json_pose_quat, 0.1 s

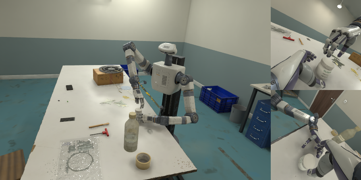R 445 11 117, 0 0 -100, 37 93 0, 74, tips 15 2 124, 24 91 126, 6 92 125, -10 40 66, -21 39 59. L 465 64 44, -34 -86 -37, -88 44 -19, 86, tips 15 4 124, 21 -97 125, 4 -98 125, -12 -98 122, -27 -98 106. Base. Camera 1490 887 822, -69 -62 -38, -68 73 6
{"right": {"position": [0.445, 0.011, 0.117], "rotation": [0.001, 0.187, 0.982, 0.000], "gripper": 0.074, "thumb": [0.015, 0.002, 0.124], "index": [0.024, 0.091, 0.126], "middle": [0.006, 0.092, 0.125], "ring": [-0.010, 0.040, 0.066], "little": [-0.021, 0.039, 0.059]}, "left": {"position": [0.465, 0.064, 0.044], "rotation": [0.428, 0.391, -0.731, 0.360], "gripper": 0.086, "thumb": [0.015, 0.004, 0.124], "index": [0.021, -0.097, 0.125], "middle": [0.004, -0.098, 0.125], "ring": [-0.012, -0.098, 0.122], "little": [-0.027, -0.098, 0.106]}, "base": [0.000, 0.000, 0.000]}

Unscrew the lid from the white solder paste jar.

{"right": {"position": [0.447, 0.010, 0.100], "rotation": [0.001, 0.187, 0.982, 0.001], "gripper": 0.075, "middle": [0.006, 0.091, 0.125], "ring": [-0.010, 0.040, 0.067], "little": [-0.021, 0.039, 0.060]}, "left": {"position": [0.457, 0.040, 0.038], "thumb": [0.015, 0.005, 0.125], "index": [0.021, -0.098, 0.126], "ring": [-0.013, -0.098, 0.122]}}
